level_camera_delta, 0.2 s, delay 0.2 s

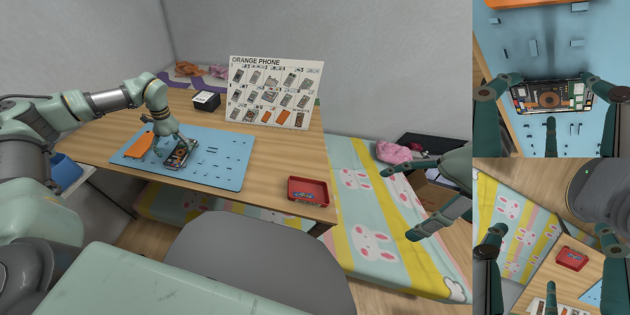R 377 303 141, 0 100 0, -97 0 26, 142, tips 0 -82 147, 71 41 147, -71 41 147. L -252 453 458, 0 100 0, -20 0 98, 105, tips 0 61 146, 52 -31 146, -53 -30 147. Base. Camera 501, 0 75 66, 100 0 0

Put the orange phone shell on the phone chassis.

R500500500 L450493529502518499501t500500500i500500500m500500500 B500500500
